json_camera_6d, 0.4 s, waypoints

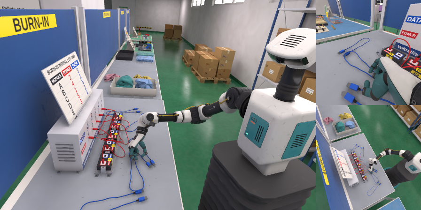R -98 298 1046, 27 96 -4, -80 20 -57, 13, tips 17 27 107, 17 67 108, 7 43 74, -10 41 66, -21 39 59. Base. Camera 1619, 8 -89 -44
{"arm": {"position": [-0.098, 0.298, 1.046], "rotation": [0.538, -0.182, -0.823, -0.799, 0.203, -0.567], "gripper": 0.013, "thumb": [0.017, 0.027, 0.107], "index": [0.017, 0.067, 0.108], "middle": [0.007, 0.043, 0.074], "ring": [-0.010, 0.041, 0.066], "little": [-0.021, 0.039, 0.059]}, "base": [0.000, 0.000, 0.000]}

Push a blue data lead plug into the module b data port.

{"arm": {"position": [-0.081, 0.284, 1.055], "rotation": [0.532, -0.189, -0.825, -0.799, 0.210, -0.563], "gripper": 0.013, "thumb": [0.017, 0.027, 0.106], "index": [0.017, 0.067, 0.108], "middle": [0.007, 0.043, 0.074], "ring": [-0.010, 0.040, 0.066], "little": [-0.021, 0.039, 0.060]}, "base": [0.000, 0.000, 0.000]}
